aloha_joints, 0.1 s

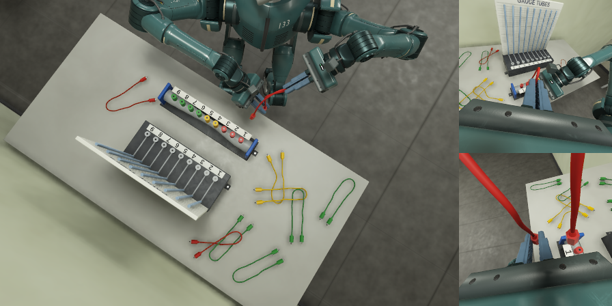R joints 137 34 -113 111 -56 34 4, 438 25 225, 33 69 -65, 91 -42 1, 13. L joints 134 47 -84 96 -53 63 4, 427 73 408, 42 -74 -53, -86 -51 3, 4. Torso joints 195. Base. Camera 737 -56 1187, -13 -2 -99, -13 99 0
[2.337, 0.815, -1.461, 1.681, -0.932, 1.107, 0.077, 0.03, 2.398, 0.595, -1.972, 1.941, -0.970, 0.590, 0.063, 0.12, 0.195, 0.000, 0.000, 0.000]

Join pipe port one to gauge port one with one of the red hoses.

[2.250, 0.904, -1.402, 1.737, -0.890, 0.985, -0.016, 0.00, 2.440, 0.652, -1.932, 1.904, -0.891, 0.690, 0.011, 0.00, 0.196, 0.000, 0.000, 0.000]
